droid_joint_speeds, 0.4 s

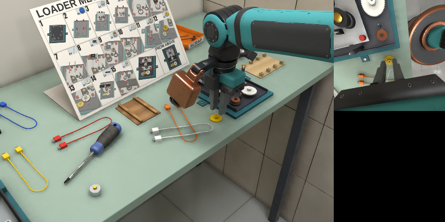R joints -44 -15 122 0 73 -97, 366 296 887, 0 0 -100, -62 -78 0, 19. Base. Camera -414 302 1460, 79 13 -61, 16 -99 0

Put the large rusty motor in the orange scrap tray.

[0.33, 0.04, -0.13, 0.00, 0.09, -0.33, 0.72, 0.000, 0.000, 0.000]
